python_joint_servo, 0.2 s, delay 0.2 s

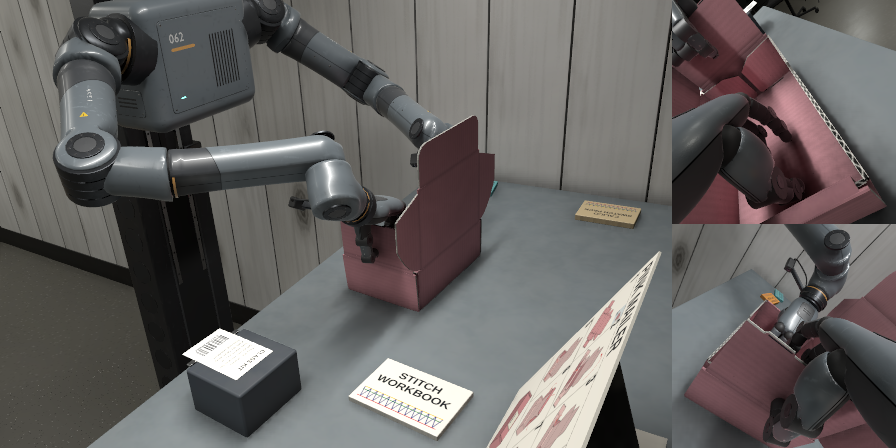R joints 46 48 -54 94 104 -51 -56, 550 -43 107, 2 24 -97, 2 97 24, 28, tips 17 16 107, 27 76 109, 6 44 75, -13 41 66. L joints 35 40 -45 87 85 -65 -59, 541 114 19, -1 0 -100, 1 100 0, 28, tips 16 -16 123, 26 -77 125, 6 -44 74, -13 -40 67. Torso joints 692. Base. Camera 1089 -875 627, -55 72 -43, 81 58 -8
right.servo_j([0.795, 0.842, -0.940, 1.643, 1.817, -0.887, -0.973])
right.gripper.move(0.028)
right.move_thumb(0.017, 0.016, 0.107)
right.move_index(0.027, 0.076, 0.109)
right.move_middle(0.006, 0.044, 0.075)
right.move_ring(-0.013, 0.041, 0.066)
left.servo_j([0.607, 0.704, -0.792, 1.510, 1.475, -1.129, -1.024])
left.gripper.move(0.028)
left.move_thumb(0.016, -0.016, 0.123)
left.move_index(0.026, -0.077, 0.125)
left.move_middle(0.006, -0.044, 0.074)
left.move_ring(-0.013, -0.040, 0.067)
torso.move(0.692)
base.move(0.000, 0.000, 0.000)

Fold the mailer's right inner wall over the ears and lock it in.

right.servo_j([0.811, 0.825, -0.957, 1.626, 1.802, -0.883, -0.953])
right.gripper.move(0.024)
right.move_thumb(0.017, 0.019, 0.107)
right.move_index(0.026, 0.076, 0.109)
right.move_ring(-0.013, 0.039, 0.067)
left.servo_j([0.602, 0.686, -0.805, 1.473, 1.467, -1.113, -1.044])
left.gripper.move(0.033)
left.move_thumb(0.018, -0.016, 0.124)
left.move_index(0.027, -0.088, 0.126)
left.move_middle(0.006, -0.044, 0.075)
